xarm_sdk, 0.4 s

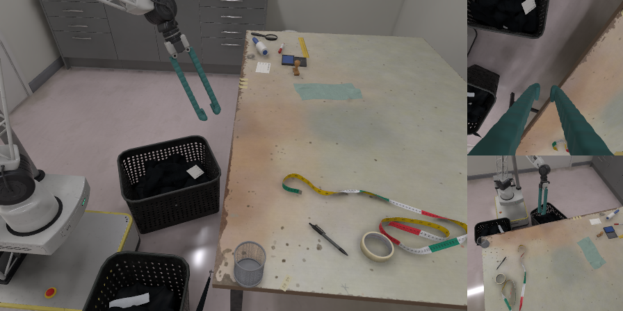R 744 346 908, 39 -15 -91, 84 46 29, 32. Camera 923 -676 1617, -5 73 -68, 100 8 1
arm.set_servo_cartesian([744.5, 345.6, 908.3, 162.4, 17.9, 113.3])
arm.set_gripper_position(143)

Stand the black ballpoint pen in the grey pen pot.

arm.set_servo_cartesian([814.1, 290.8, 961.5, 166.3, 21.8, 118.2])
